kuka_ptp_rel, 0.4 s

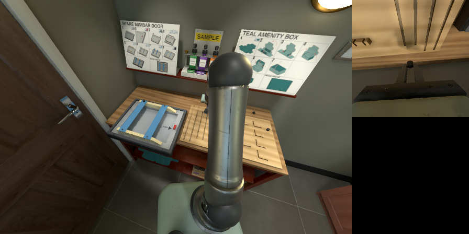R joints -4 30 -18 111 21 5 -7, 629 -130 118, 54 -21 -81, 36 93 0, 17. Torso joints 469. Base. Camera 10 145 697, 65 -4 -75, -6 -100 0

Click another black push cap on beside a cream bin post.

PTP_REL {A1 -26.80, A2 5.18, A3 -17.07, A4 -2.44, A5 2.57, A6 4.41, A7 13.70}
GRIP(0.0)
